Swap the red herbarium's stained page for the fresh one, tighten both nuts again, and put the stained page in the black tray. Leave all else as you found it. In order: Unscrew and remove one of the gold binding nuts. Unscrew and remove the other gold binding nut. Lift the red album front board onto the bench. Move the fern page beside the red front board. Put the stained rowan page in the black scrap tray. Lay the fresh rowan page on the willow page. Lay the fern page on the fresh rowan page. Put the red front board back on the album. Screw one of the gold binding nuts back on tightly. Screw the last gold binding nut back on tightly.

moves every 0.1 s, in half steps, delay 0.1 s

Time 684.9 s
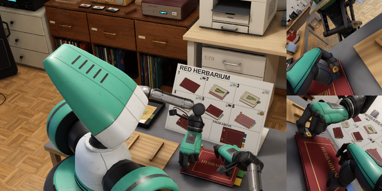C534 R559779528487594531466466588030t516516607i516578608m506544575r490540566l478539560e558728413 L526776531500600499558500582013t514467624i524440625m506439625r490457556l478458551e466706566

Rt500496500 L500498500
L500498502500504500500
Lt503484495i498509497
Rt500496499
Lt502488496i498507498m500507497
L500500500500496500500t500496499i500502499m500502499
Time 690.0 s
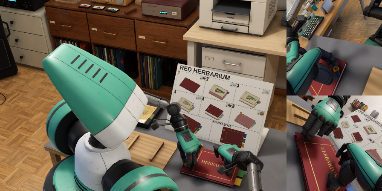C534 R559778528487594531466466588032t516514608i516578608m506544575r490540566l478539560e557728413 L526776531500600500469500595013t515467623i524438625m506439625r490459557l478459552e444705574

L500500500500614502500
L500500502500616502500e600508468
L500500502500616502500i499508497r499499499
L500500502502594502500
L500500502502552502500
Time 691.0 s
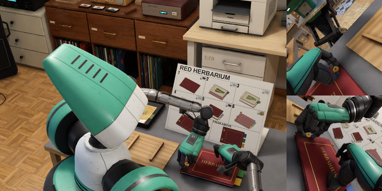C534 R559778528487594531466466588032t516514608i516578608m506544575r490540566l478539560e557728413 L527776531500600500568501573013t514467624i524439625m506439625r490457556l478459551e469708564

L500500502
L500500500500500500500
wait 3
Lt503484495
L500500502500496500500t501492498i499504499m500505498
L500500502500490500500t499500500i500501500m500501500
L500500502502464500500t500501500i500499500m500499500
L500500502502424500500t500501500i500498500m500499500
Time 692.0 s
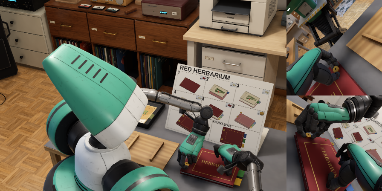C534 R559778528487594531466466588032t516514608i516578608m506544575r490540566l478539560e557728413 L527776531500600500565501576016t514469624i524438625m506438626r490457556l478459551e467708565

L500500502500394500500t501502500i500498500m500498500e412498538
L500502502498382498500t501502500i500497500m500498500
L500502500498378498500t501505500i500494500m500494499r500500503l500501502
L500500500498378498500i500496500m500494499r500501504l500502505e396484522
L500500500498386498500t500504500i500497500m500494500r500502507
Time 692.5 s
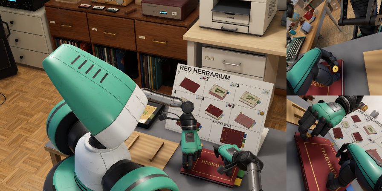C534 R559778528487594531466466588032t516513608i516578608m506544575r490540566l478539560e558728413 L526776531499600501478499598025t515473624i524433625m506433625r490458557l478459552e444707573

L502500498498400498500t500502500i500497500
L502500496498410498500i500498501m500500501r500499503l501500502
L502498496498416500500m500501501r500500502l501500502
L500500496498420500500m500502501r500500502
L500500498500420500500i499499500m500502500r500501502l500500502
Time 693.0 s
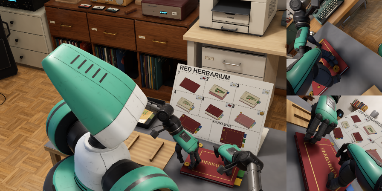C534 R559778528487594531466466588032t516513608i516578608m506544575r490540566l478539560e557728413 L526776531499600500413499549030t515475624i524430626m506429626r490459564l479461558e431703575

L500502498500418500500i499500500
L502502500500412500500
L504500500500404500500r500500501l501500501
L504500500502394500500i501500500e562536494
L504500500502386500500
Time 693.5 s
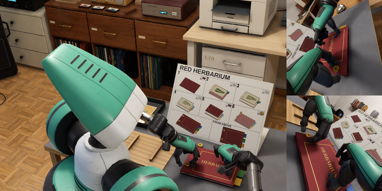C534 R559778528487594531466466588032t516513608i516578608m506544575r490540566l478539560e557728413 L526776531500600499404499474030t515475624i523431626m506431625r490460566l479461559e436710574

L504500500502382500500e604544476
L502500500502394502500
L500500498502436502500
hold
hold
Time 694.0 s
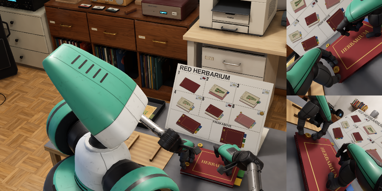C534 R559778528487594531466466588032t516513608i516578608m506544575r490540566l478539560e558728413 L526776531501600500451500413029t515475624i524431626m506431625r490460566l479461560e453718569

hold
L502502500500504502500t500497501i500505500m500504500
L502502500500508502500t500492501i500506500m500505500
L502500500500510500500t500493500i500506500m500505500
L500500500500510500500t500493500i499506500m500505500
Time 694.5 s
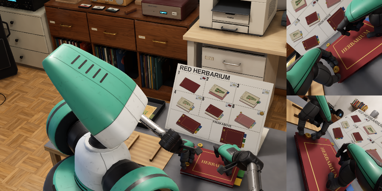C534 R559778528487594531466466588032t516513608i516578608m506544575r490540566l478539560e558728413 L526776531500600500448500414022t515472625i524435626m506435625r490460566l479461560e452717569

L502502500500510500500t500497499i499502500m500501500
L502500500500516500500t501492498i499503499m500502499r500500499l500500499
L502502500500550500500t502485495i499506497m499505497r500500497l500500497e456474518
L500502502500588500500t502480493i499510496m499509496
L500500502500610500500i499509497m500508497r500500497l501500497
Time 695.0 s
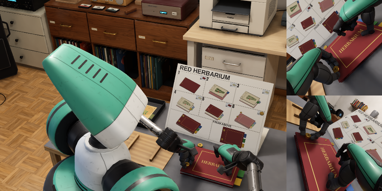C534 R559778528487594531466466588032t516513608i516578608m506544575r490540566l478539560e557728413 L526776530500600500427500431014t516467624i523438625m506438625r490460564l479461558e444713572

L500500502498614500500t500481493r500500497l501499498
L500500500498606500500i498510497l501499498e440454510
L500500500498596498500t499482494r500500497l500500498
L502500500498588498500l500500498
L502500502498582498500r500499497l500500498
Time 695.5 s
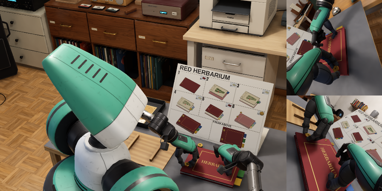C534 R559778528487594531466466588032t516513608i516578608m506544575r490540566l478539560e558728413 L526776531499600501401499516013t516467624i524438625m506438625r490460560l479460554e431703575

L502500502498578500500
L502500502500578500500r500499497l500499498
L502500502500584500500
L502500502500588500500
L502500502498598500500r500499499l500499499
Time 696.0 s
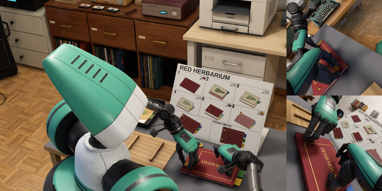C534 R559778528487594531466466588032t516513608i516578608m506544575r490540566l478539560e558728413 L526776531500600501437499577013t515466624i524438625m506438625r490459557l478459552e438704574

L502500502500608502500
L502500500500614502500e596512480
L502500500500616502500
L502500500500616502500t499487496i499508498m500506497r499499499
L502500500500614502500t498489497i499507498e592500460
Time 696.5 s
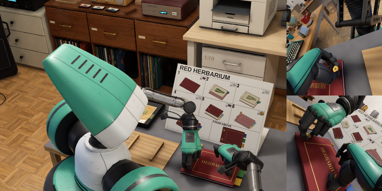C534 R559778528487594531466466588032t516513608i516578608m506544575r490540566l478539560e558728413 L527776531500600500527500596013t516466624i524438625m506438625r490458556l478458551e461708568

L500500500502580502500t498486495i499508497
L500500502502536500500t497484494i499509497m500507497
Lt497482493i499509497m500508497
Rt500493499
Lt497485495i498507498m500508497
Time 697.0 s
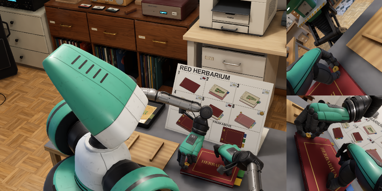C534 R559778528487594531466466588032t516513608i516578608m506544575r490540566l478539560e558728413 L527776531500600500567500574013t517466624i524439625m506437625r489457556l478458551e469707565

Lt499494498i499502499m500504498
Lt500501500i500499500m500500499
Lt500501500i500498500m500499500
Lt500502500i500498500m500499500
Lt500502500i500497500m500498500
Lt500505500i500496500m500496500r500500501
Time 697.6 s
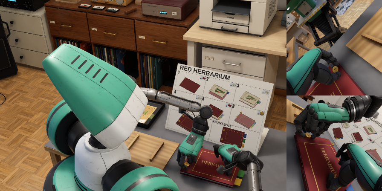C534 R559778528487594531466466588033t516513608i516578608m506544575r490540566l478539560e558728413 L526776531500600500567500574019t517469624i524436625m506435625r489457556l478458551e468707565

Lt499508500i500493500m500492500r500501502l500501501
Lm500495500r500502506l501502505
Lt499504500m500498500r500501504l501502504
L502498500r500501506l501501506
L502484500500498502500r500501505
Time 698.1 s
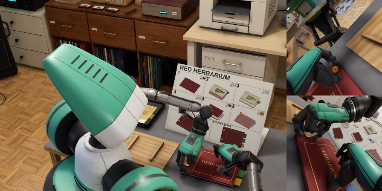C534 R559778528487594531466466588033t516513608i516578608m506544575r490540566l478539560e558728413 L526776531500600500567500574032t516477624i524430625m506429625r490459561l478460556e469707565

L504466502500494500500l500501504
L510466516500474500500t499500500l500500502
L516478532500450500500r500500501e470490516
Rt501493499 L520492542498432500500e464494518
L522498544500428500500e460498518
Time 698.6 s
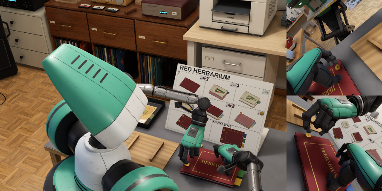C534 R559778528487594531466466588033t516513608i516578608m506544575r490540566l478539560e557728413 L529769536500600500541500591033t515477624i524430625m506429625r490460566l478461559e463705568

L522502544500426500500e456502518
L522504544500426500500e454500518
L522502544500426498500e452498516
L522502544500428498500e454498514
L522500544500428498500e454496512
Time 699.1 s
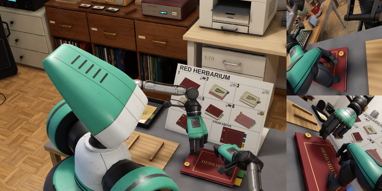C534 R559778528487594531466466588033t516513609i516578608m506544575r490540566l478539560e557728413 L535770547500600500477500597033t515477624i524430625m506429625r490460566l478461559e452704572

L522502544500428500500e458494510
L524500544500426498500e460490510
L522502544500426498500e464490508
L520502542500428498500e468488506
L522502540500432500500
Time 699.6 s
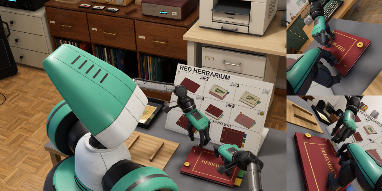C534 R559778528487594531466466588033t516513609i516578608m506544575r490540566l478539560e558728413 L540770559500600499423500563033t515477624i524430625m506429625r490460566l478461559e443702574

L518502534500442500500
L514502526502456500500
L510500514502474498500
hold
hold
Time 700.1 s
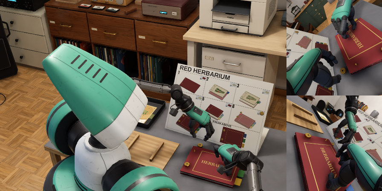C534 R559778528487594531466466588033t516513609i516578608m506544575r490540566l478539560e558728413 L543771564500600500406500534033t515477624i524430625m506429625r490460566l478461559e441700575

hold
L500518496
L498534492
L498542492500500502500
L502538496
L502532500
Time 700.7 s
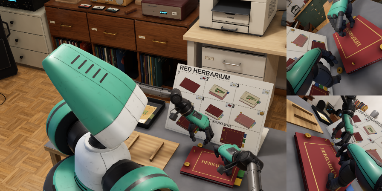C534 R559778528487594531466466588033t516513609i516578608m506544575r490540566l478539560e558728413 L543777563500600500406500535033t515477624i524430625m506429625r490460566l478461559e442703574

L500524500
L500512500
hold
L502504500
hold
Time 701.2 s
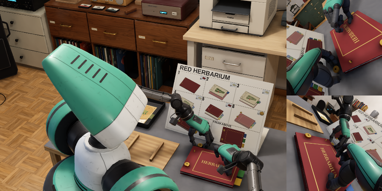C534 R559778528487594531466466588033t516513609i516578608m506544575r490540566l478539560e557728413 L543781563500600500406500535033t515477624i524430625m506429625r490460566l478461559e443704574

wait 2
Lt500495500i500504500m500505500
Lt500489500i500510500m500511500
Lt500491500i500508500m500508500
Lt500493499i499501500m500501500
Lt501488497i499504499m500504498r500500497l501500498
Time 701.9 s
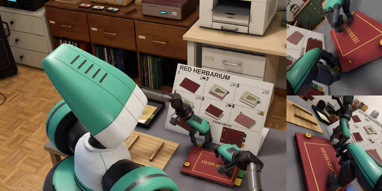C534 R559778528487594531466466588033t516513609i516578608m506544575r490540566l478539560e557728413 L543780563500600500406500535019t515471625i524437625m506438625r490460566l478461559e443704574

Lt502482494i499507498m500507497
Li499508498l501500497
Lr500500497
Lt501486496l501500498
Lr500500497l501500498
Lr500499497l500500498
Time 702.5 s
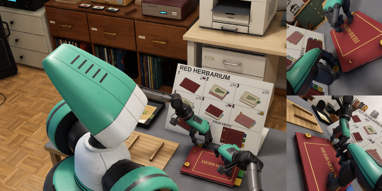C534 R559778528487594531466466588033t516513609i516578608m506544575r490540566l478539560e558728413 L543781563500600500406500535014t515467623i524438625m507438624r490460561l479461556e443704574

L500492500e500488502
L500476500r500499497l500500498
L500456498
L496444490
L486448474500502500500m499507497r500499499l500499499
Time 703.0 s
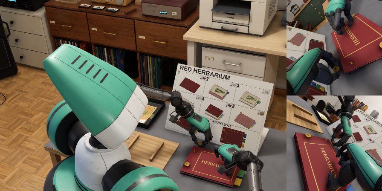C534 R559778528487594531466466588033t516513609i516578608m506544575r490540566l478539560e558728413 L543775563500600500406500534014t515467624i524438625m507438625r490459557l479460553e441700575

L472464454500504500500
L464482444
L468490450498504500500i499508498r500499499l500499499
L480496466
L492498484500502502500
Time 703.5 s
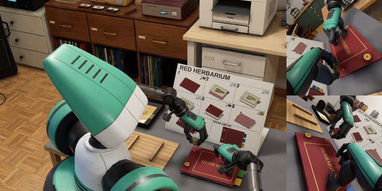C534 R559778528487594531466466588033t516513609i516578608m506544575r490540566l478539560e558728413 L535768552501600500407501537014t515467624i524438625m506438624r490458556l478459552e433698575

hold
hold
hold
hold
L504514502
L504526504e508500500
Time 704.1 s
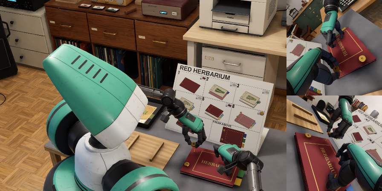C534 R559778528487594531466466588033t516513609i516578608m506544575r490540566l478539560e558728413 L535768551500600500407500537014t515467624i524438625m506438624r490458556l478459551e433698575

L504532504
L504524504
L502520500
L502514500
L502508500
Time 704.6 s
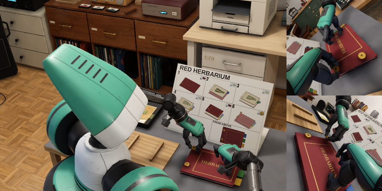C534 R559778528487594531466466588033t516513609i516578608m506544575r490540566l478539560e558728413 L535774551500600500407500537014t515467624i524438625m506438624r490458556l478459551e435699575

hold
hold
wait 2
L500498502i498508497m500505498r499499500
L500494502
hold
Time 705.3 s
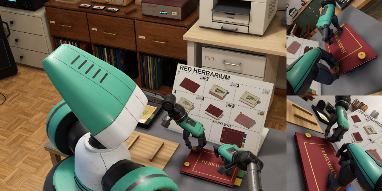C534 R559778528487594531466466588033t516513609i516578608m506544575r490540566l478539560e558728413 L535774551500600500407500537014t515467624i523438625m506439624r490457556l478459551e435699575

L502496500
hold
hold
L504502500
L506504502
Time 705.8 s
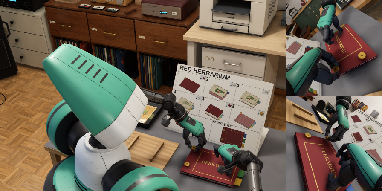C534 R559778528487594531466466588033t516513609i516578608m506544575r490540566l478539560e558728413 L535773551500600500407500537014t515467624i523438625m506439624r489457556l478459551e435699575

L504508502
L502508500
hold
hold
hold
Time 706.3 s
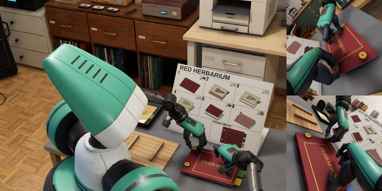C534 R559778528487594531466466588033t516513609i516578608m506544575r490540566l478539560e558728413 L536774552500600500407500537014t515467624i523438625m506439624r489457556l478459551e436699575

hold
hold
L500500500
L500494500
hold
L502496500
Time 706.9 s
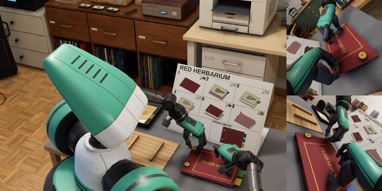C534 R559778528487594531466466588033t516513609i516578608m506544575r490540566l478539560e558728413 L536773551500600500407500537014t515467624i523438625m506438624r489457556l478459551e435699575

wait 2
L498502498
L496504498
L496506498
L500508500
L500508500
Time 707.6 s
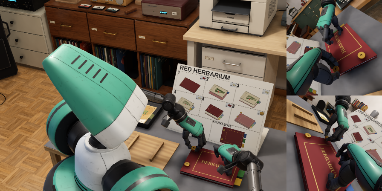C534 R559778528487594531466466588033t516513609i516578608m506544575r490540566l478539560e558728413 L535774551500600500407500537014t515467624i523438625m506438624r489457556l478459551e435700575

hold
hold
hold
hold
L500498500
L500494500
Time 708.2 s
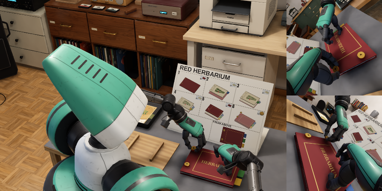C534 R559778528487594531466466588033t516513609i516578608m506544575r490540566l478539560e558728413 L535774551500600500407500537014t515467624i523438625m506439624r489457556l478459551e435700575

L502494500
hold
hold
hold
L502502502
L504504506
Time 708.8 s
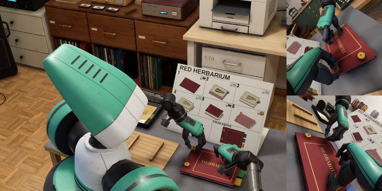C534 R559778528487594531466466588033t516513609i516578608m506544575r490540566l478539560e558728413 L535773551500600500407500537014t515467624i523438625m506438624r489457556l478459551e434699575

L504508504
L502508502
L500506500
Rt501494499
Lt500486495m500505499
